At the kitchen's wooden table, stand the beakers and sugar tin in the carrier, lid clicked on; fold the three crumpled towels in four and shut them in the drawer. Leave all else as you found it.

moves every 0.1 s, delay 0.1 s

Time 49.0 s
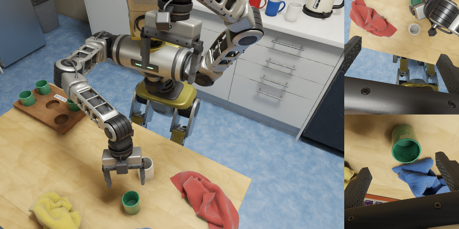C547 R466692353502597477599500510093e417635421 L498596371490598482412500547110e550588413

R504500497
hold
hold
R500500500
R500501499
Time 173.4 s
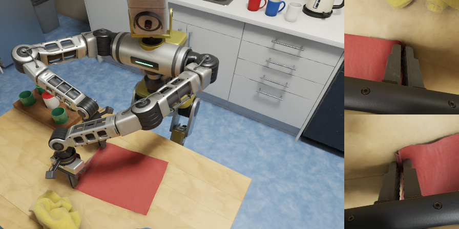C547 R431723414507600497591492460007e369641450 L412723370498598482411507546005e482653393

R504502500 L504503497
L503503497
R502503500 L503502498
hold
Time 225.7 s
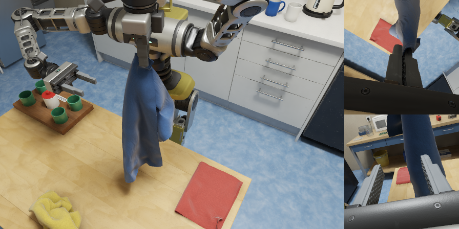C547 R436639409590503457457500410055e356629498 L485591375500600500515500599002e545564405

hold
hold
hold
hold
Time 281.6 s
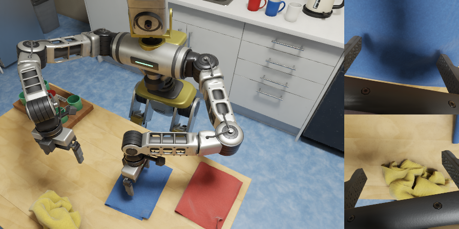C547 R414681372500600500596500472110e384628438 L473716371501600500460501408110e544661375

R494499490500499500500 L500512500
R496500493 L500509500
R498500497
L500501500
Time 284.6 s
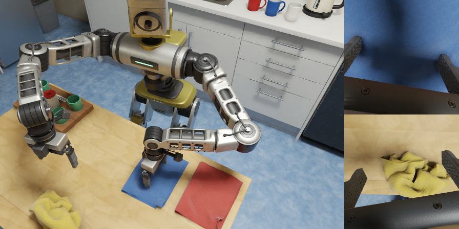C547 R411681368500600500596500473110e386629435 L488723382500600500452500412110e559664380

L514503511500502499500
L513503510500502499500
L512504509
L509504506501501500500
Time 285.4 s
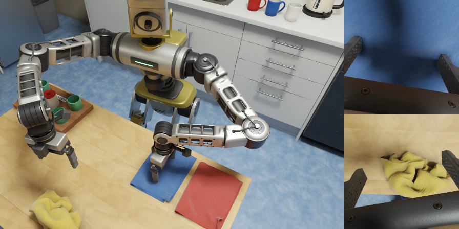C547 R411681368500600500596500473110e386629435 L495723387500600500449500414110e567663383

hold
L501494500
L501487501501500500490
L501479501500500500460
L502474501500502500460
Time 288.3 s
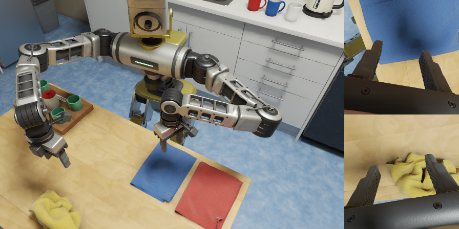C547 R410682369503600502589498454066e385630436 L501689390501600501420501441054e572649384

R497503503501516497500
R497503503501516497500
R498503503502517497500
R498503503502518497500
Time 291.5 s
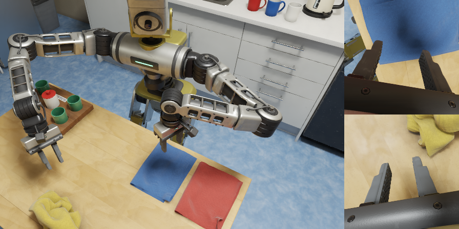C547 R402697374522590462427489432032e364635461 L501689390501600501420501441054e572649384

R496508499493516496500
R496508499493516496500
R495509499494517497500
R496508499494517497500
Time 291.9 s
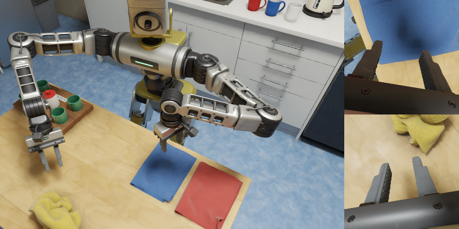C547 R400701373515584449412487454032e362636465 L501689390501600501420501441054e572649384

R496508499493517496500
R496509499493516496500
R496509499494516497500
R495508499494517497500e499508500
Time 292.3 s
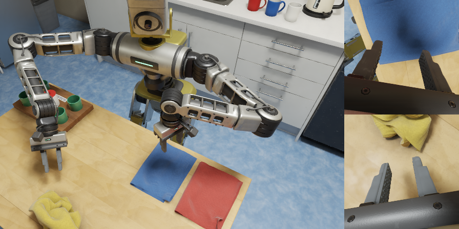C547 R398704373507579439404488475032e361638466 L501689390501600501420501441054e572649384

R495508500493517496500
R495508500493516496500
R495507499494515497500
R496506499494514497500
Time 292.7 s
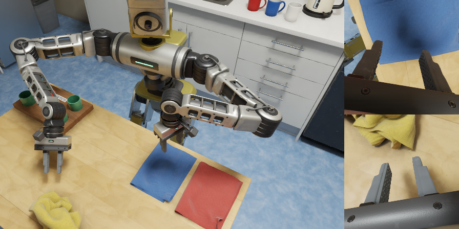C547 R396708373494572431400492500032e361644467 L501689390501600501420501441054e572649384

R496506500495513497500
R496506500496512498500
R498505500496510498500
R498504500496508498500
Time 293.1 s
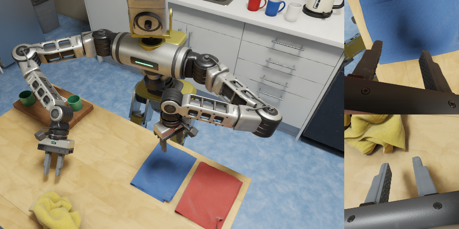C547 R395711373483567428402497521032e361651465 L501689390501600501420501441054e572649384

R497504500497507499500
R498503500498506499500
R499502500498505499500e501500497
R499502501
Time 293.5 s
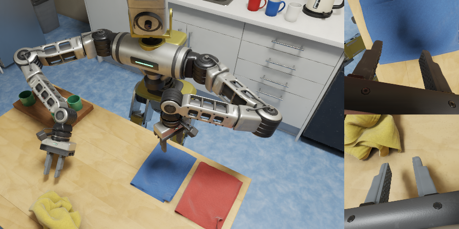C547 R394712373477565427405500530032e362653464 L501689390501600501420501441054e572649384

R499501500500501500500
R499501500500501500500
hold
hold
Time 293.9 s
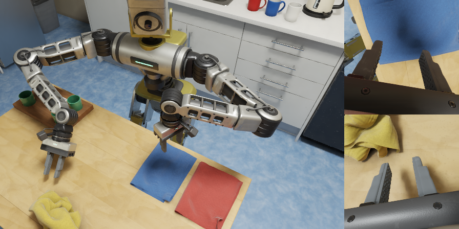C547 R393712373476564427405500531032e362653464 L501689390501600501420501441054e572649384

hold
R500504498500501500500
R499507495500502500500
R498510493500503500500
R497511491500504500500
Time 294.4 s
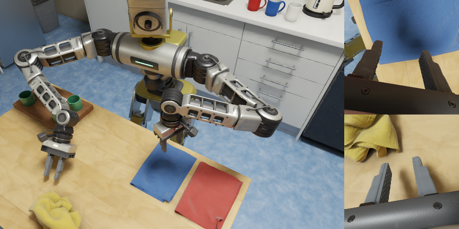C547 R393714372475564428405500533032e362654463 L501689390501600501420501441054e572649384

R496512490500505500500
R496512489500504500500
R495509488500503500500
R495506486
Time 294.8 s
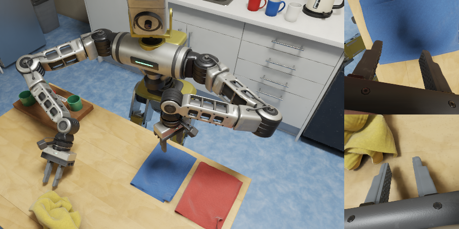C547 R391720367470564430408500539032e365658457 L501689390501600501420501441054e572649384

R495504486
R495502487
R495500488
R496500490
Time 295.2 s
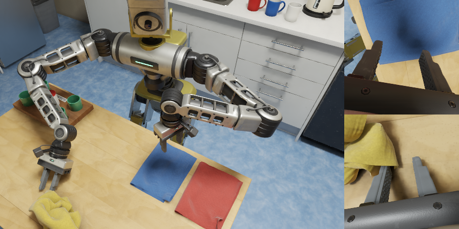C547 R389721361470564430408500540032e367659454 L501689390501600501420501441054e572649384

R498500495
hold
R500500500
hold
hold
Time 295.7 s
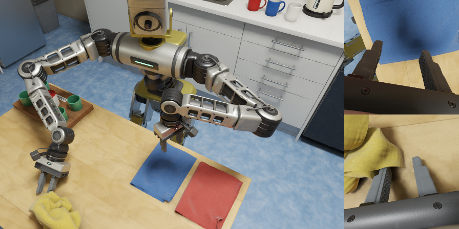C547 R388721359470564430408500540032e368659453 L501689390501600501420501441054e572649384

R499500498499500501500e501498498
R498500497497500501500e501499498
R498499495496500501500e501503499
R498500495496500502500e501505500
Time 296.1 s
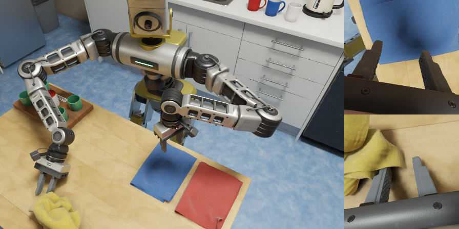C547 R387721358469562428408500540032e368659453 L502690390501600501420501441054e572649384

R498500496496500502500
R498500497497500501500
hold
R499500499
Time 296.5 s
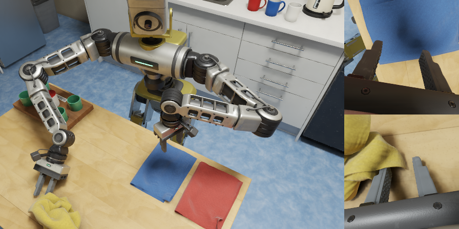C547 R387721356468558425408500540032e368661453 L501689390501600501420501441054e572649384

hold
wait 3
R501500500499500500468
hold
hold
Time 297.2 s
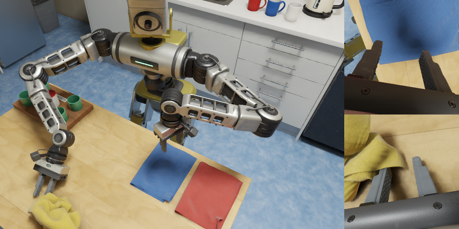C547 R387721356468557425408500540026e368661453 L501689390501600501420501441054e572649384

hold
hold
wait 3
R500496500501500500500 L500500500500500501482
R501492499 L499499499501499502500
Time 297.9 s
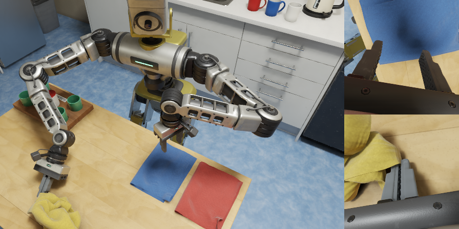C547 R387721356468557425408500540002e368661453 L501689390500600501420501441054e572649384

R502487499502500500500 L499499499503498504500
R503483499503500499500 L499498499505498506500
R504478498503500499500 L498497499507497509500
R505474498504500499500e500482497 L498496499508496511500
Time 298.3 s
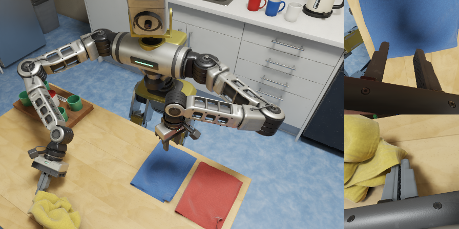C547 R388714356468560427408500540002e368658453 L501689390493600507421499438036e574650386

R506470499505500498500e500477497 L498496498509496512500
R507467499505500498500e501477496 L497495498510496513500
R507467500506501498500e503478496 L497494498510496514500
R508466501506501498500e503478497 L497494498510495514500
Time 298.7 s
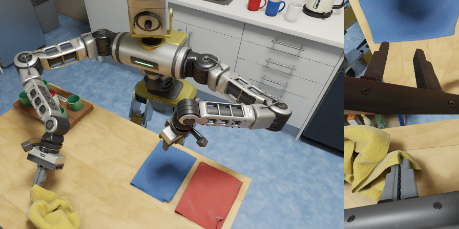C547 R390701355470566431408500540002e368649452 L500687389474594520426494433036e582651392

R509467503506500498500e504479497 L497495497510495513500
R510466504506500497500 L497494497510495513500
R510466505507500497500 L498494497510495514500
R510466505507500498500 L498493497510495514500
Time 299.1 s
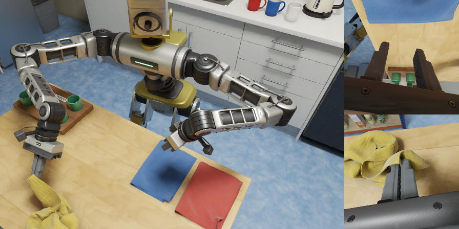C547 R394686357472573438408500540002e369640451 L498684388454583531433491426036e588652398

R511466505506500498500 L497493497510496514500
R511467506506500497500 L497493497510496514500
R511467507506500497500 L498493497510495513500
R512468509506500498500 L498493497510495513500
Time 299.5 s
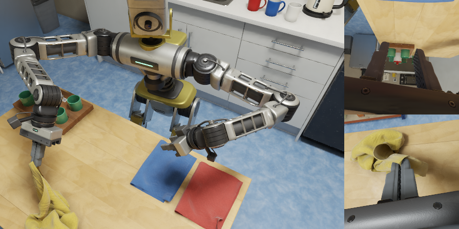C547 R399672359476580445408500540002e372632449 L497681386436566539440490420036e592652403

R513469512506500498500 L498492496510496513500
R514470514506500498500e508480500 L499492496510496514500
R514471516506500498500 L499492496510495514500
R515471517506500497500 L499492496510495513500
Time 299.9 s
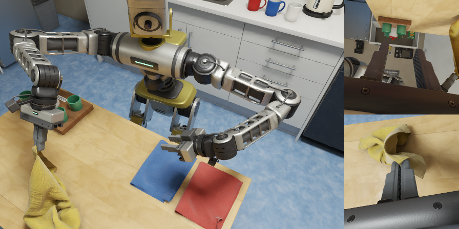C547 R406656365479586453408499540002e376622449 L497677385420542543449492414036e595652408

R514472517506500497500 L499492495510495513500
R513473516506500498500 L499492495510496514500
R513475515506500498500 L499493495510496513500
R512477514505501498500 L499494496509496511500
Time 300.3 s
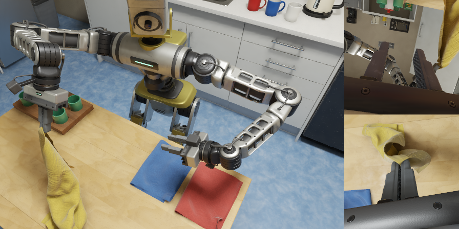C547 R412646372482590460408499540002e379617449 L496674383412521543455495411036e596653409

R510481512504500499500 L499494497507496509500
R508484509504500499500 L500495498505497507500
R506488506 L500497498504499505500
R504492504501500499500 L500499498502499503500
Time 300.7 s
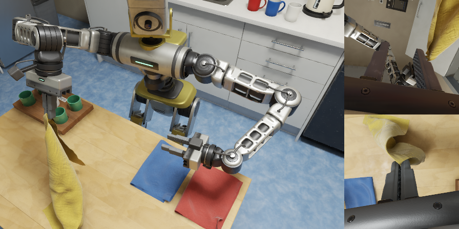C547 R416638376484593466408499540002e382612448 L496672381408506540460499408036e596653409

R502496503 L500499500
hold
hold
hold
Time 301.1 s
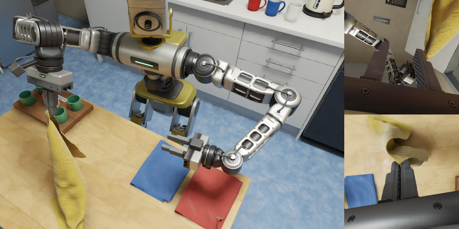C547 R417636378485593466408500540002e383611449 L496671381408504539461500408036e596653409

hold
R500497500 L500497500
R500490499e501489500 L500490500e499490499
R500482500e501480500 L500482500e499481499
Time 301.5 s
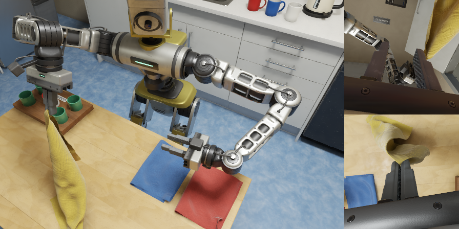C547 R417634377485593466408500540002e383610449 L496669381408504539461500408036e596652410

R500476501e501476500 L500477500e500477499
R500474500e502477500 L500475500501500500500e500478500
R500477500e502478500 L500477500e500479500
R500481500e500481500 L500480500e500481500
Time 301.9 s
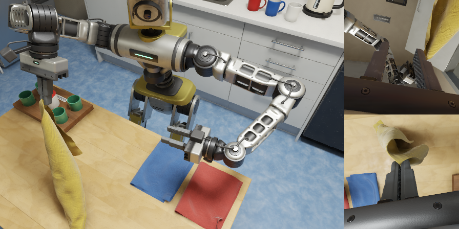C547 R417624377485593466408500540002e384602449 L496660381408504539461500408036e596644409

R500481500e500481499 L500480500e500481500
R500480500e500480499 L500481500e500480500
R500480500e500479500 L500480500e500480500
R500482500e500480500 L500481500e500480499
